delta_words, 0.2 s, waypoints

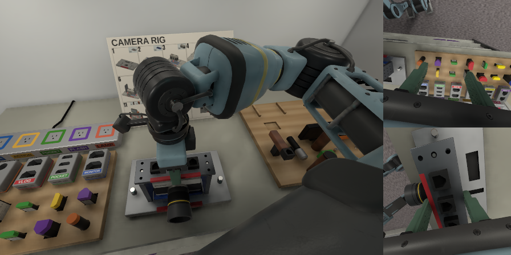R -38 336 193, 0 100 -1, -13 1 99, 57. L -350 198 12, 0 100 0, -100 0 -3, 70. Base. Head -27 47. Camera 467, 0 73 69, 100 0 0

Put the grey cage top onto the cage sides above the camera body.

R right 1 tipaway 0 open 25 B500500500
